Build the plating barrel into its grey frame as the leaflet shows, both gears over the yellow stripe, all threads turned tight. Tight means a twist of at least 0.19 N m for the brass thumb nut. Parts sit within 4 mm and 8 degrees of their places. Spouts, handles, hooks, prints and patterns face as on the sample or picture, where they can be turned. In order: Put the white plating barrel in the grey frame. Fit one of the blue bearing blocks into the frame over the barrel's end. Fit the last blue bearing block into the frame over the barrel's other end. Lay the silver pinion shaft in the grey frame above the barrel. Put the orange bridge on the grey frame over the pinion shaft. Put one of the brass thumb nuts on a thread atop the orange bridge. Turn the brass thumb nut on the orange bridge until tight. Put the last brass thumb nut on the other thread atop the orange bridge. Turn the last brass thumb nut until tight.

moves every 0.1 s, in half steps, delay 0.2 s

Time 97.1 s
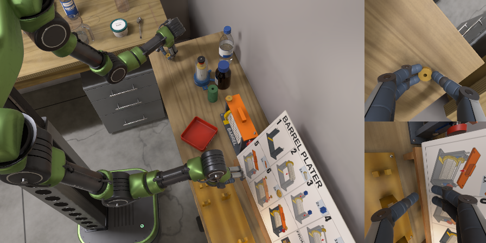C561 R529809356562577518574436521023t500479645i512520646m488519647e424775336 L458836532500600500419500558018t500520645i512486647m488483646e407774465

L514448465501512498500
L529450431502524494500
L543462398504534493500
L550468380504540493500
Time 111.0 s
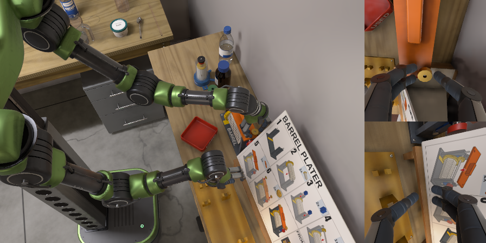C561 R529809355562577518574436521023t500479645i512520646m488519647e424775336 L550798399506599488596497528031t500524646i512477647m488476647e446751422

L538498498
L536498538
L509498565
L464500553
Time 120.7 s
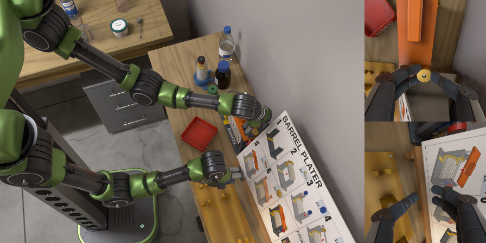C561 R529809355562577518574436521023t500479645i512520646m488519647e424775336 L550799399499600500597501523015t500516643i512485645m488484645e450745419

hold
hold
L496498505
hold
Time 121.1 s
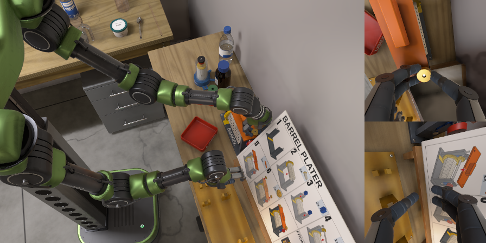C561 R529809355562577518574436521023t500479645i512520646m488519647e424775336 L551799399500600500600500495015t500516643i512484646m488484645e449748422

Lt500481492i500515494m500515495
Lt500494498i500505499m500505499
Lt500501500i500499500m500499500
L496498505t500502500i500498500m500498500
Lt500502500i500497500m500497500
Lt500503500i500496500m500496500
Lt500514500i500487500m500486500
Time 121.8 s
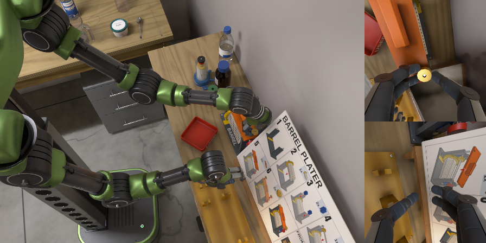C561 R529809355562577518574436521023t500479645i512520646m488519647e424775336 L550798399500600500600500495020t500520644i512482646m488482646e449748422

Lt500519501i500482500m500478500
Lt500515501m500484500
Li500491500m500492500
hold
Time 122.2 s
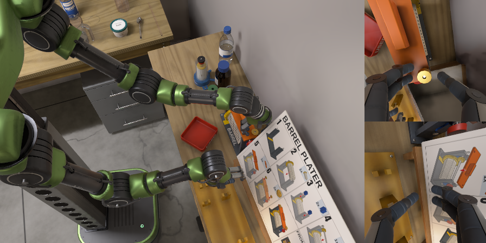C561 R529809355562577518574436521023t500479645i512520646m488519647e424775336 L550799399500600500600500494050t500534645i512468646m488466646e449748422

hold
L497494500
L497472500
L493448499498500496500
L478436495494500485500
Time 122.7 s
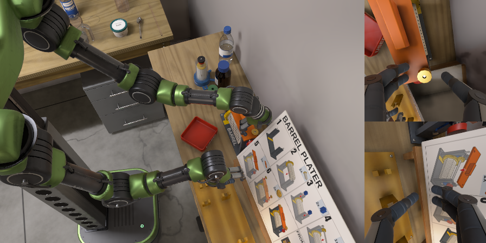C561 R529809355562577518574436521023t500479645i512520646m488519647e424775336 L550798399500600500600500494059t500539645i512463646m488462646e449748422

L457444493490498474500
L428464500491496464500
L405482512490498458500
L386504525492500460500
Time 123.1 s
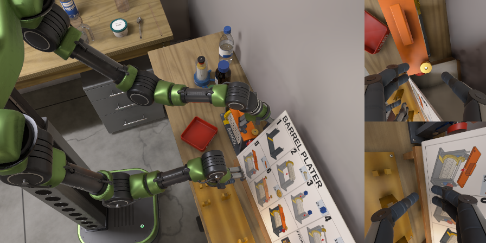C561 R529809355562577518574436521023t500479645i512520646m488519647e424775336 L548790398507600498600493495059t500539645i512463646m488462646e444753422

L376520537492502462500
L373534543492502462500
L372540545492502462500
L376542540493502461500
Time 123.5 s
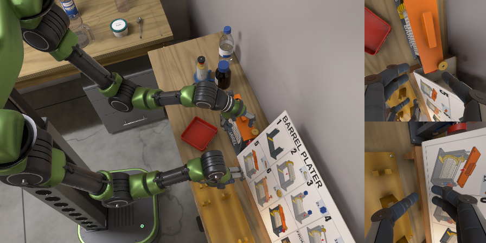C561 R529809355562577518574436521023t500479645i512520646m488519647e424775336 L532789401530595493595470496059t500539645i512463646m488462646e421771428

L383540535492502462500
L403534526492500465500
L428526518492500472500
L460516508
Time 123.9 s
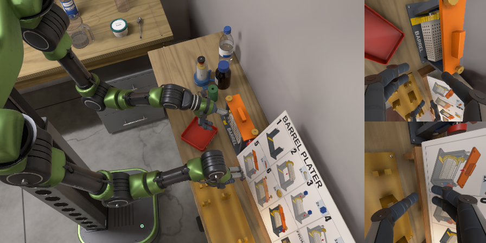C561 R529809355562577518574436521023t500479645i512520646m488519647e424775336 L513795408550586489586450497059t500539645i512463646m488462646e390781437

L480508502
hold
hold
hold
